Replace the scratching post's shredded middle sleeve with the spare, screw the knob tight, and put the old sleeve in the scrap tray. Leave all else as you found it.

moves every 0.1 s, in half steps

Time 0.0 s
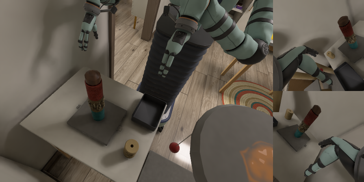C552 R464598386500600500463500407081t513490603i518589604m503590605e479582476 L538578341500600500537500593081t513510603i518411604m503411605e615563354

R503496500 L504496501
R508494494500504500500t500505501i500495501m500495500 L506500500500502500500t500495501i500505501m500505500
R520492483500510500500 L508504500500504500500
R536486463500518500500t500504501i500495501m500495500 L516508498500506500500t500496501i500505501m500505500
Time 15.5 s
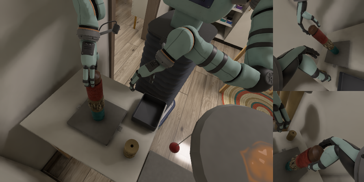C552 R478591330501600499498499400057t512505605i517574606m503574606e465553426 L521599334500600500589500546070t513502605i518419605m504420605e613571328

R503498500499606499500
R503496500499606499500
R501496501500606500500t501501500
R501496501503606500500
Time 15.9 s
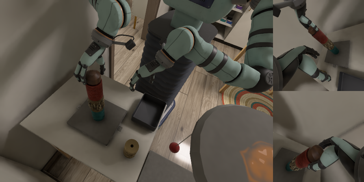C552 R478591330502600497420500440056t512505605i517573606m503574606e472555419 L521599334500600500589500546070t513502605i518419605m504420605e613571328

R503496500503606500500
R504496501504606501500
R503496503504604501500
R503498503504600501500
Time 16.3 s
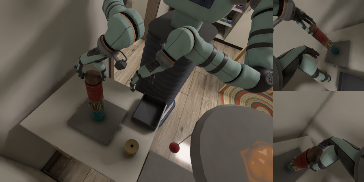C552 R478590329501600498401501515056t513505605i517573606m503574606e490556403 L521599334500600500589500546070t513502605i518419605m504420605e613571328

R501496501504592501500
R506498506504562501500
R507498510504526501500
hold
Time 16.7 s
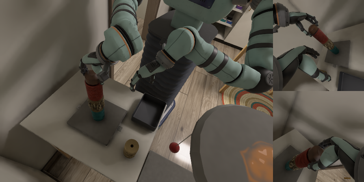C552 R479591329500600500414500550056t513505605i517573606m503574606e503546393 L522599334500600500589500546070t513502605i518419605m504420605e613571328

R499496507500500500500
hold
Rt500501500i500501500m500499500
R503498506500498500500t500505500i500497500m500495500
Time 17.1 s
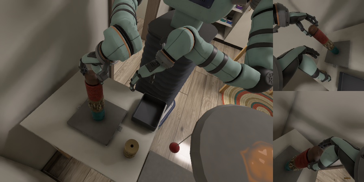C552 R478591329500600500414500550055t513506605i517574606m503573606e503546393 L521599334500600500589500546070t513502605i518419605m504420605e613571328

hold
R500496506500496500500m500495500
R500496506500496500500t500501500i500502500m500499500
R500496506500490500500t500512499i500494500m500496499
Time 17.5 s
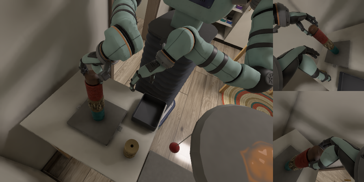C552 R478591329500600500412500547049t513509605i517572606m503569606e503547393 L521599334500600500589500546070t513502605i518419605m504420605e613571328

R500496506500478500500t502527495i500484498m500491498
R500496506499452499500t503538488i500476495m501487496
R499496504499420499500t502535489i500478496
R500496506500404500500i499478495m501485496
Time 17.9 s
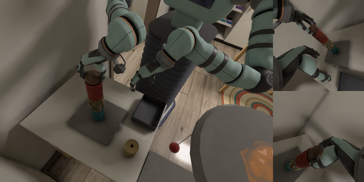C552 R479591329500600500400500504044t513512605i518569606m503568605e493556401 L522599334500600500589500546070t513502605i518419605m504420605e613571328

R500496506500398500500t502530492i499481497m501488498
R500496506500398500500t500523495i499486498m500490498
R500496506500396500500t499516497i499490499m500492499
R501498504501396499500t499511498i499493499m500494499
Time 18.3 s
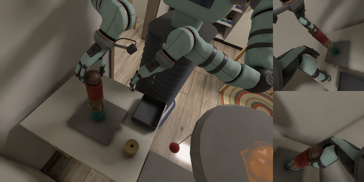C552 R478591330499600500420500441044t514512605i518570605m503569605e476558415 L521599334500600500589500546070t513502605i518419605m504420605e613571328

R501496504500398497500t498508499i499495499m501495499
R500496503499398499500t498505500i500495500
R500496503499398499500t498508499i500492500m501492499
R500496503499398499500t500514498i500489500m501490499
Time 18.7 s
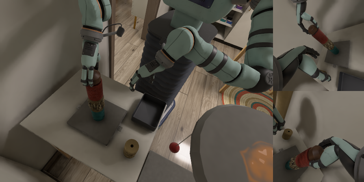C552 R478591330499600501494501400046t512512605i518571605m503570605e467555425 L521599334500600500589500546070t513502605i518419605m504420605e613571328

R501496501499398499500t501522495i500484498m501488498
R501496501500398497500t502525494i499482497m501487497
R501496501500398497500t502524495i499483498
R501496501499398499500t502522495i499486498
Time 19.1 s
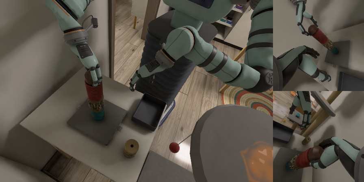C552 R478591330500600500558500418044t512512604i518569605m503569605e469552420 L521599334500600500589500546070t513502605i518419605m504420605e613571328

R501496501500400500500t502520496i500487498m501490498
R503496503500428500500t501517497i500490499m501492499
R504496504500470500500t501514498i499491499
Rt501513498i499493500m501493499
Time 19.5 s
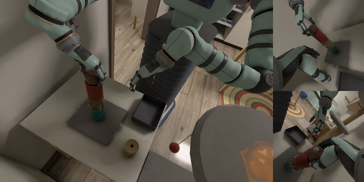C552 R478591330501600500591499458045t512511604i518569605m503568605e479544406 L521599334500600500589500546070t513502605i518419605m504420605e613571328

Rt501513499i499495500
Rt501511499m501495499
Rt501505500i500498500m500497500
R503496503499504501500t501500500i501500500m499500500
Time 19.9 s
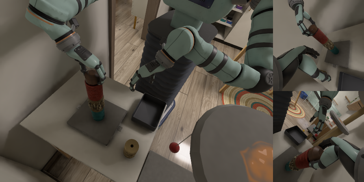C552 R478591330501600500591500458046t512510605i517569605m503568606e479544405 L521599334500600500589500546070t513502605i518419605m504420605e613571328

Rt500499500i500501500m500501500
R501496504500506500500t500499500i500502500m500502500
R500498503503536500500t500499500i500503500m500503500
R500498503503578500500t500497500i500504500m500504500
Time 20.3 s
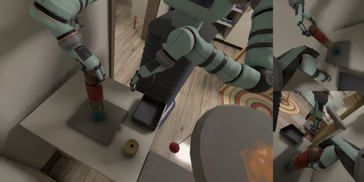C552 R478591329500600502580501440051t512508605i518572605m503571606e476547409 L521599334500600500589500546070t513502605i518419605m504420605e613571328

R501496504503600500500t501496500i500504500m500504500
R503496506503604500500t501497500i500501500m500502500
R501496504503606500500
R503496503501604501500e488500519
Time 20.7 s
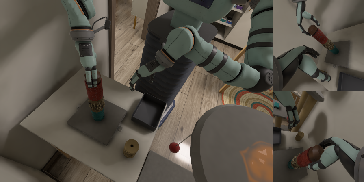C552 R478591330501600504513504401056t513505605i518574605m503574606e466550423 L521599334500600500589500546070t513502605i518419605m504420605e613571328

R504496499503604503500
R503498500501604504500
R501498501500606506500m501500500
R501496501501606504500
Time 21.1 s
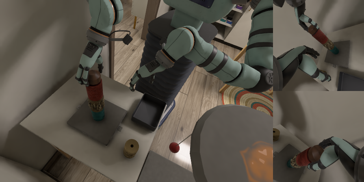C552 R478591330502600504438505421056t513505605i518574605m503574606e468550420 L521599334500600500589500546070t513502605i518419605m504420605e613571329

R501496501500606506500
R504496501499604507500
R504496501500606506500
R503496503500604506500
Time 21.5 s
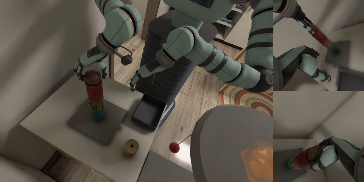C552 R478591330502600501401502490056t513505605i518573605m504574606e481550407 L521599334500600500589500546070t513502605i518419605m504420605e613571329

R504496504500586506500
R503498506500562503500
R503498506501548501500
R500492503499542501500e555484467
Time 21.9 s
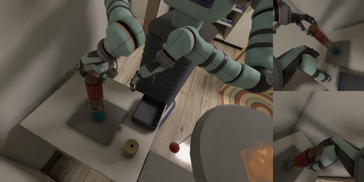C552 R478590329501600500407500536056t513505605i518573605m504574606e494547397 L521599334500600500589500546070t513502605i518419605m504420605e613571329

R500494503497540503500e567494471
R504500507501526501500
R506502508
R502498507500502500500
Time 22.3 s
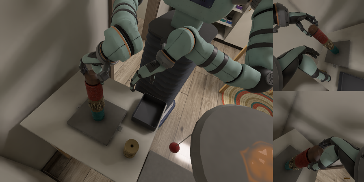C552 R479590329500600500413500550056t513505605i518573605m504574606e504545393 L522599334500600500589500546070t513502605i518419605m504420605e613571329

hold
hold
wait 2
R500496506
R499494504
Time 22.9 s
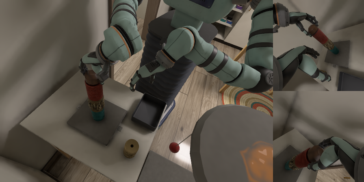C552 R478591330500600500414500550056t513505605i518573605m504574606e504546393 L521599334500600500589500546070t513502605i518419605m504420605e613571329

hold
R500496506
hold
hold
R500496506499498501500t500505500i500496500m500495500
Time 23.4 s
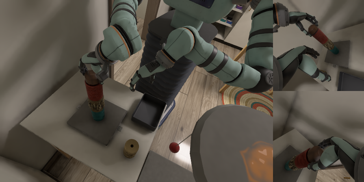C552 R478590329500600500414500550056t513505605i518573605m504574606e504545392 L521599334500600500589500546070t513502605i518419605m504420605e613571329

R500496506499496501500
R500496506500496500500i500496500m500495500
R502498507500494500500t500504500i500496500m500496500
R503496506500486500500t500507500i500496500m500498499
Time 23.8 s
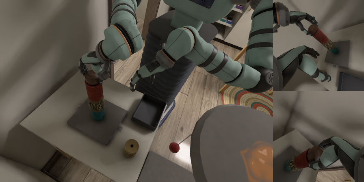C552 R478590330500600500412500547048t513508605i518570606m504569606e502547394 L521599334500600500589500546070t513502605i518419605m504420605e613571329

R501496504500474500500t501521497i500487498m500493498
R500496503499444499500t502534491i499478496m500489497
R499496504499414499500t502536489i499475495m500487497
R500496506500400500500i499475495m500485497
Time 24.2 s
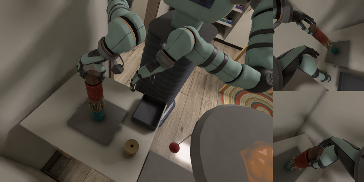C552 R478590329500600499402500518044t513512605i518569605m503568605e492556402 L522599334500600500589500546070t513502605i518419605m504420605e613571329

R500496506500398500500t502530492i499479496m500487497
R500496506500398500500t500523495i499483497m501490498
R500496506500396500500t499516497i500487498m501493499
R500496506501398499500t498512498i500490499m501494499
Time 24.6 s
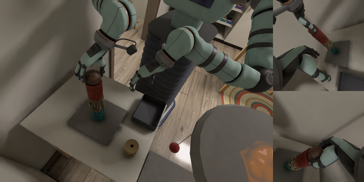C552 R478590330499600500423500436044t514512605i518569605m503568605e475557416 L521599334500600500589500546070t513502605i518419605m504420605e613571328

R501498504500398497500t497508499i500492499m501495499
R501496504499396499500t497505499i499493499m501495499
R500496506499398499500t498506499m501494499
R499496504499398499500t500510499i499489499m500491499
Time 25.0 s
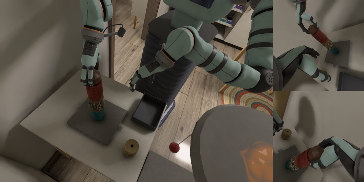C552 R478590330499600501490501400046t512512604i518570605m504570605e467555425 L521599334500600500589500546070t513502605i518419605m504420605e613571328

R500496503500398497500t501517497i499484498m500489498
R500496503500400497500t502522496i500481498m500487498
R500496503499400499500i500482498
R500496503500400500500t502520496i500484498m501489498
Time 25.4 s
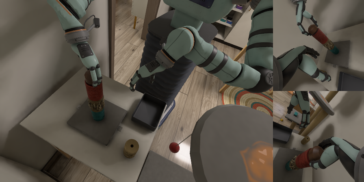C552 R478590330500600500562500422044t512512604i518568605m503568606e470551419 L521599334500600500589500546070t513502605i518419605m504420605e613571329

R499496501500406500500t502517497i499487498m501491498
R500496503500440500500t501515498i499489499m501492499
R501496504500478500500t500513498i499490499
R501496504i499491499m501493499
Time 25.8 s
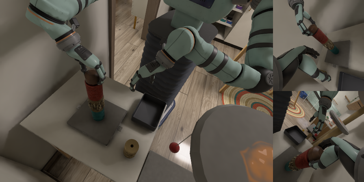C552 R478590330500600500591500458045t513511604i518568605m503568606e479544406 L521599334500600500589500546070t513502605i518419605m504420605e613571329

Rt500512499i499492499m501494499
Rt500510499i499494499m501495499
Rt500504500i500497500m500498500
R501496504500502500500t500499500i501500500m500501500
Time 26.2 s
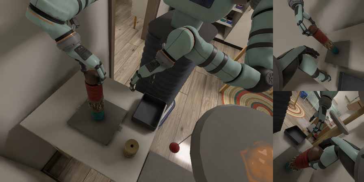C552 R478590330500600500590500457046t513510604i518569605m503568606e479544406 L521599334500600500589500546070t513502605i518419605m504420605e613571329

R501496504500504500500t500499500i500501500
R501496504500510500500t500499500i500502500m500502500
R499498504500544500500t500498500i500503500m500502500
R499498504500582500500t500496500i500505500m500505500
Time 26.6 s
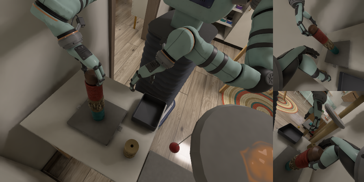C552 R478590329500600500583501444050t513508604i518571605m503570606e475547411 L521599334500600500589500546070t513502605i518419605m504420605e613571329

R500496506497600500500
R503496506496604499500t500498500i500502500m500503499
R504498504496606496500e475514546
R504498501497606497500i500499500
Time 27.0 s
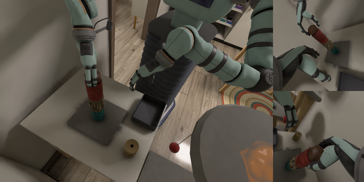C552 R478590330500600500509499400057t512505604i518574605m503574605e466552425 L521599334500600500589500546070t513502605i518419605m504420605e613571328

R504496501499604499500
R503496500499604499500m500499500
R501498501499606499500
R501498501500606500500
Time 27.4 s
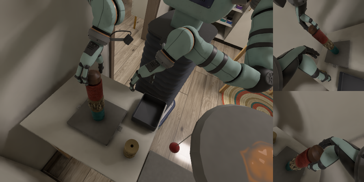C552 R478591330502600498435500424056t512505604i518573605m503573605e469554422 L521599334500600500589500546070t513502605i518419605m504420605e613571328

R503494500501606501500
R503494500503606500500
R501496501503606500500
R501498501504604501500
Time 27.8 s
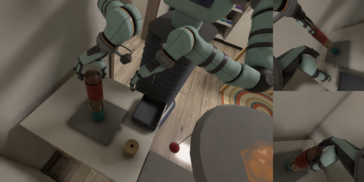C552 R478590330502600498400501494056t513505604i518573605m503573605e484556407 L521599334500600500589500546070t513502605i518419605m504420605e613571328

R503498503504600501500
R503496503504594501500
R506498506504566501500e580446446
R507498510503528503500
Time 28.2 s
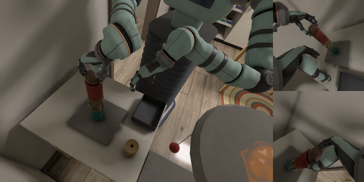C552 R478590329500600499413501550056t513505604i518573605m503573605e502547393 L522599334500600500589500546070t513502605i518419605m504420605e613571328

R504498510501506501500
hold
hold
hold
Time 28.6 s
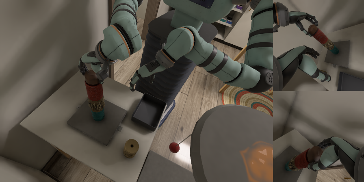C552 R478590330500600500414500550056t513505604i518573605m503573605e504547393 L521599334500600500589500546070t513502605i518419605m504420605e613571328

R503498503500498500500t500503500i500497500m500497500
Rt500505500i500495500m500495500
R502496507500496500500t500505500
R502496507500494500500t500505500i500495500m500495500
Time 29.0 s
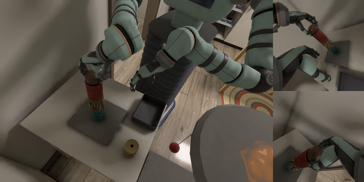C552 R478590329500600500413500549049t513508604i518570605m503570605e503547393 L522599334500600500589500546070t513502605i518419605m504420605e613571328

R500496506500486500500t500506500m500498500e482510510
R500496506500472500500t501520497i499486499m500494499
R499496504500442500500t502534491i499478495m501490497
R500496506500414500500t502537489i499476495m501488497
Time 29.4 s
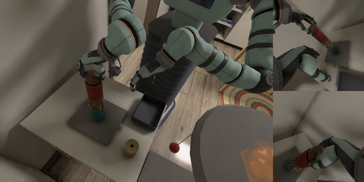C552 R478590329499600500401499517044t513511604i518568605m503568605e497554398 L522599334500600500589500546070t513502605i518419605m504420605e613571328

R502496507501402499500t502535490m501487497
R500496506501398499500t501529492i499480496m500488498
R500496506499398499500t500523495i499484497m500491498
R500496506499398499500t500517497i499488498m500493499
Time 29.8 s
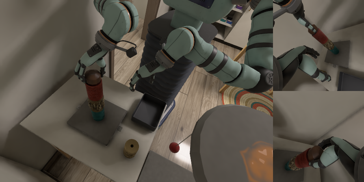C552 R478590330500600500417500444044t514512604i519569605m503568605e479558413 L521599334500600500589500546070t513502605i518419605m504420605e613571328

R500496506501396499500t499512498i499491499m501495499
R501496504501398499500t498508499i499492499m501495499
R501496504499398499500t498505500i499493500m501496500
R500496503499398499500t499506499m501494499
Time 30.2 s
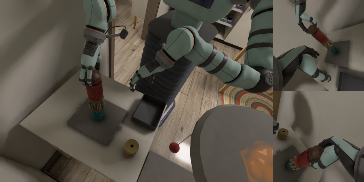C552 R478590330499600501471501404046t512512604i518570605m503570605e468555424 L521599334500600500589500546070t513502605i518419605m504420605e613571328

R499496504499398499500t500511499i499488499m501492499
R499496504500398497500t501519497i499483498m500489498
R499496501500398497500t502524495i499479497m500487498
R499496501499398499500
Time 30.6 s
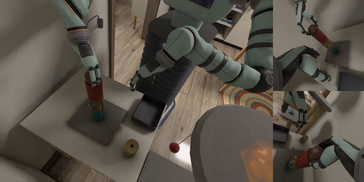C552 R478590330499600501555501416044t512512604i518569605m503569605e468553422 L521599334500600500589500546070t513502605i518419605m504420605e613571328

R500496503499400499500t502522495i500482497
R499496501500408500500t501518497i500486498m501491498
R501496501500440500500t500516497i500488498m501493498
R503496503500478500500t499514498i499489499
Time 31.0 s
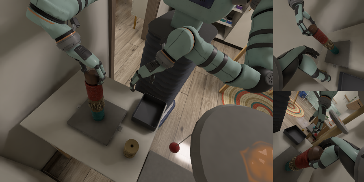C552 R478590330500600500591500458044t513511604i518568605m503568605e478545406 L521599334500600500589500546070t513502605i518419605m504420605e613571328

Rt499513498i499491499m501494499
Rt499512498i499492499m501495499
Rt500513498
R501496504t500514498i500490499m501494499
Rt500508500i500495500m500497500
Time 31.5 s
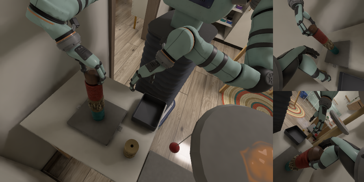C552 R478590330500600500591500458045t512511604i518568605m503568605e479544406 L521599334500600500589500546070t513502605i518419605m504420605e613571328

R501496504500502500500t500501500i500499500m500499500
Rt500499500i500501500m500501500
R501496504500504500500t500499500i500502500m500502500
R500496503500524500500t500498500i500502500m500502500
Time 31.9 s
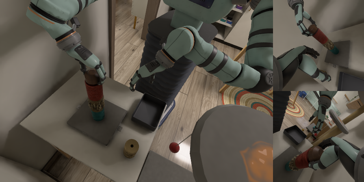C552 R478590330500600500589500454049t512508604i518570606m503570606e478545406 L521599334500600500589500546070t513502605i518419605m504420605e613571328

R499496504500564500500t500498500i500503500m500503500
R500498506497594500500t500496500i499504500m500504500
R502498507496604499500t500497500m500503500
R503496506496606496500i500501500
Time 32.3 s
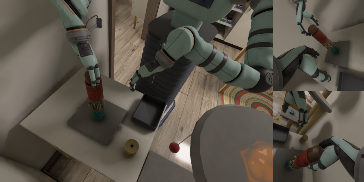C552 R478590330499600500547500412055t512506604i518574606m503573606e467552422 L521599334500600500589500546070t513502605i518419605m504420605e613571328

R503498503496604496500e485514533
R506498500497604497500
R504498499497606497500
R503496500499606499500
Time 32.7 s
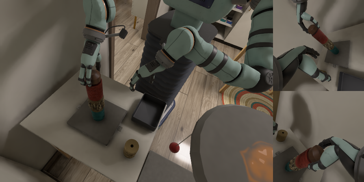C552 R478590330501600498470498405056t512505604i518574606m503574606e467554425 L521599334500600500589500546070t513502605i518419605m504420605e613571328

R501496501500604497500
R501496501501606499500
R501496501503606500500
R501496501504606501500
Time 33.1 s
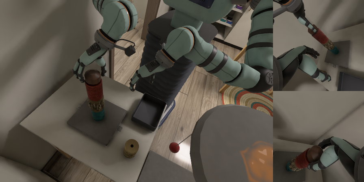C552 R478590330502600497406500465056t512505604i518573606m503574606e477557413 L521599334500600500589500546070t513502605i518419605m504420605e613571328

R503498503506604500500
R504498501506602500500
R503498503504598501500
R504496504504584501500
